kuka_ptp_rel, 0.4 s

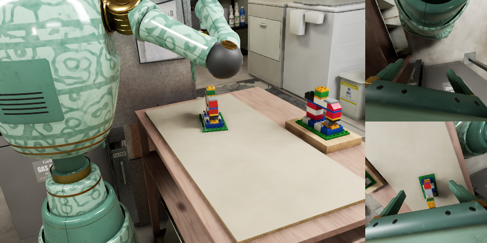R joints -46 51 63 139 132 -141 60, 200 -467 986, -1 0 -100, -14 99 0, 110. L joints -1 3 -46 105 38 -121 86, 244 32 713, 0 0 -100, 0 100 0, 110. Torso joints 346. Base. Camera -903 -473 1321, 91 10 -41, 7 -99 -8

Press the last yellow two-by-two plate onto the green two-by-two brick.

END
